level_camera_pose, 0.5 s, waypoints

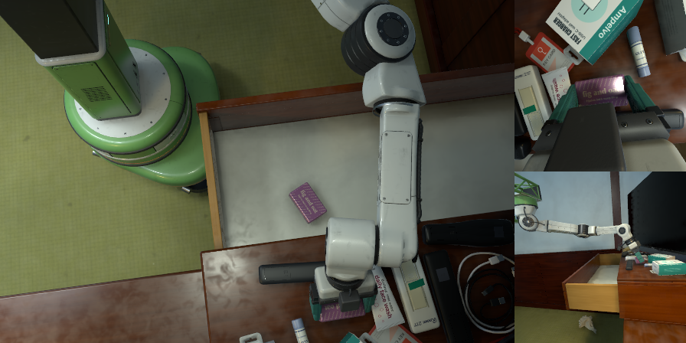R 159 993 -32, 7 89 -46, -99 0 -15, 85. Camera 2055, 0 97 22, 100 0 0
R540748242507589454401500485085

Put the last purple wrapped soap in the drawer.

R540733242507589455401500485076
